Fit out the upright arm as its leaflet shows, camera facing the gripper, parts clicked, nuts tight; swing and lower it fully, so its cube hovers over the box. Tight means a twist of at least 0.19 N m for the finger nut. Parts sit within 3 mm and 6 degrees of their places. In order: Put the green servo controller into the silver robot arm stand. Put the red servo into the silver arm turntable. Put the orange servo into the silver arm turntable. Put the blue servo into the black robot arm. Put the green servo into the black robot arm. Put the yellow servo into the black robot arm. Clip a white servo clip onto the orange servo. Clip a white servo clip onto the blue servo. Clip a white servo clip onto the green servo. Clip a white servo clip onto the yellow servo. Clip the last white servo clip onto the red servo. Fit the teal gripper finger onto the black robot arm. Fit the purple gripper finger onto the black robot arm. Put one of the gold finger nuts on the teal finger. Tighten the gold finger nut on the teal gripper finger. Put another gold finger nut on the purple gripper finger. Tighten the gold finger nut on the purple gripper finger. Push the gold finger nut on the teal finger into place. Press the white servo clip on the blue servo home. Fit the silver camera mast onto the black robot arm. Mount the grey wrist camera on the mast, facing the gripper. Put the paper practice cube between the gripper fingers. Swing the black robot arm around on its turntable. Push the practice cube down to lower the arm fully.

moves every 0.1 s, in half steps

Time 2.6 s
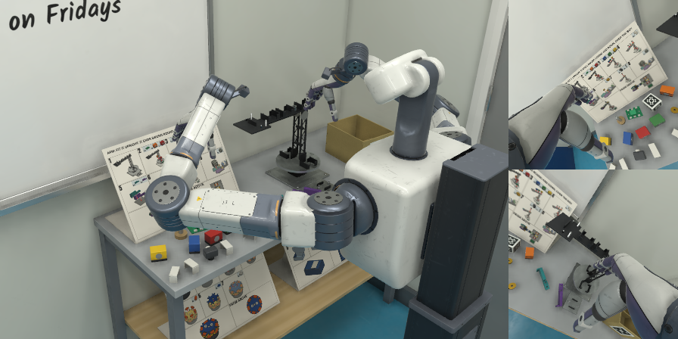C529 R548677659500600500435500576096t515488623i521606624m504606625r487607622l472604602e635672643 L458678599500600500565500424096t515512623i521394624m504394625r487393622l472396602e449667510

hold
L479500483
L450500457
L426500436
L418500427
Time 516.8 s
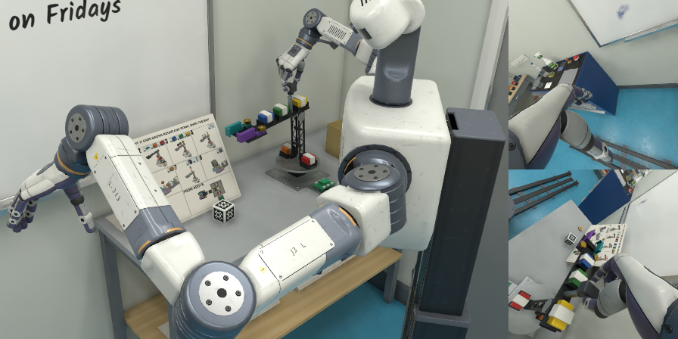C529 R526669696493598521424509436015t515526624i515567625m506545563r490543556l478542551e589630638 L408640452500600500598500480096t515512623i521394624m504394625r487393622l472396602e478631390

hold
hold
hold
R501488502503498501500
R500474500
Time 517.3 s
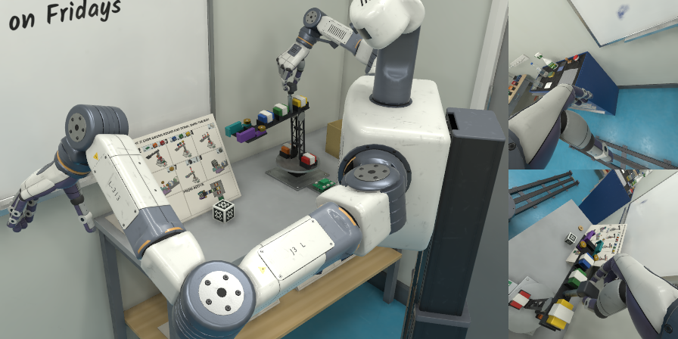C529 R527668696493597522424509435015t515526624i515567625m506545563r490543556l478542551e589630638 L408640452500600500598500480096t515512623i521394624m504394625r487393622l472396602e478631390

R500476500
R501488497
hold
hold
hold
hold
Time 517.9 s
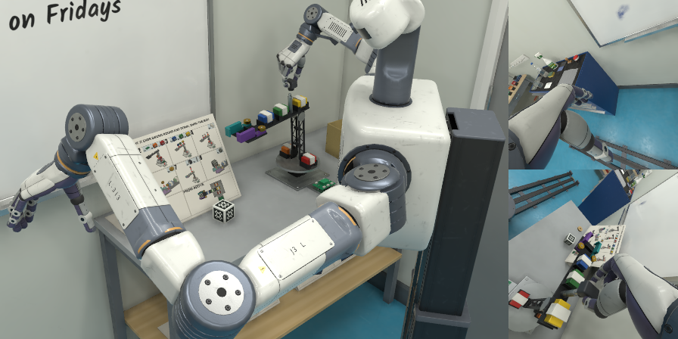C529 R527666696493597522424509435015t515526624i515567625m506545563r490543556l478542551e589630638 L408640452500600500598500480096t515512623i521394624m504394625r487393622l472396602e478631390

hold
R500504500501500502500
R498508501
R498512501
R501512502
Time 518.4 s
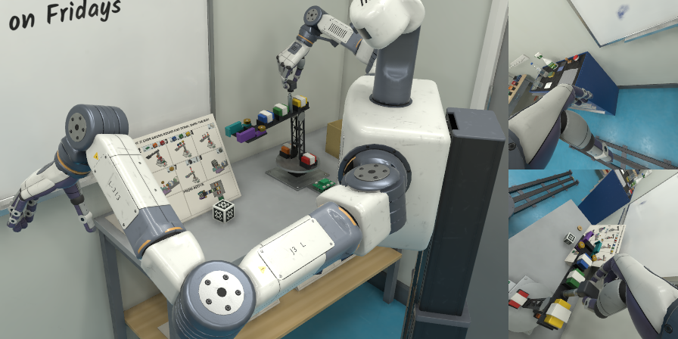C529 R526667696492597523424509435015t515526624i515567625m506545563r490543556l478542551e589630638 L408640452500600500598500480096t515512623i521394624m504394625r487393622l472396602e478631390

R501512502
R500512500498502501500
R500512500
R502512499
R503512501
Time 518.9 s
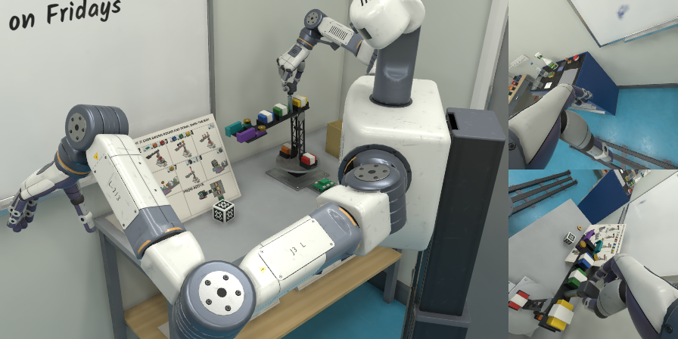C529 R526669696492597522424508436015t515526624i515567625m506545563r490543556l478542551e590630638 L408640452500600500598500480096t515512623i521394624m504394625r487393622l472396602e478631390

R500500500
R499500503
hold
hold
hold
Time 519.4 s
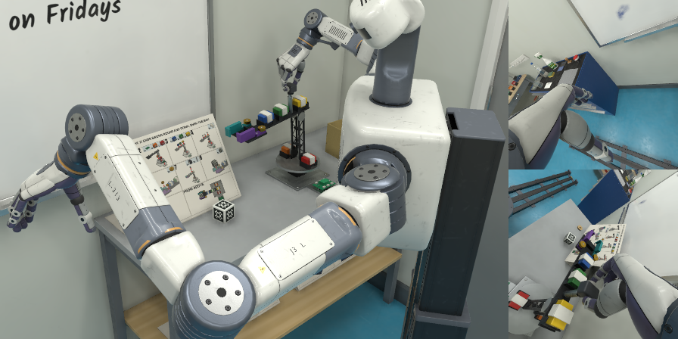C529 R526669696492597522424508436015t515526624i515567625m506545563r490543556l478542551e590630638 L408640452500600500598500480096t515512623i521394624m504394625r487393622l472396602e478631390

hold
hold
R501502502
R501502502502498499500
R501506502
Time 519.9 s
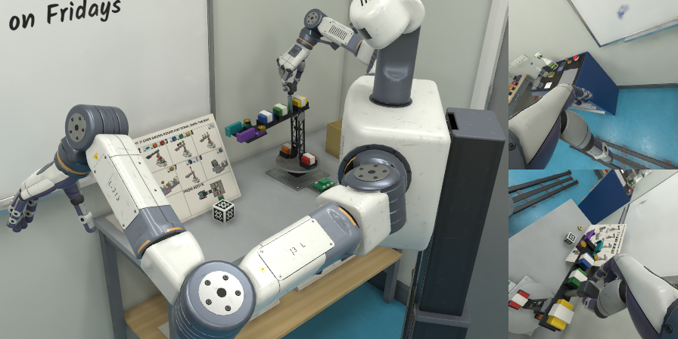C529 R527669696492597522424509435015t515526624i515567625m506545563r490543556l478542551e590630638 L408640452500600500598500480096t515512623i521394624m504394625r487393622l472396602e478631390

R501510502
R502514503
R502518503
R499502503
hold
